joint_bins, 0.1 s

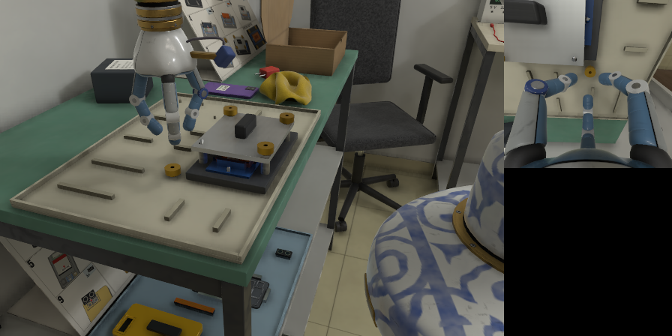R joints -3 35 -37 97 24 56 -91, 496 -197 948, 0 0 -100, 66 75 -1, 38, tips 0 -27 146, 23 14 146, -23 13 146. Torso joints 536. Base. Camera 326 355 1208, 8 -86 -51, -100 -9 -1

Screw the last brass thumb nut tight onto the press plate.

130 133 131 127 129 125 122 68 128 128 128 128 128 128 128 128 128 128 128 128 128
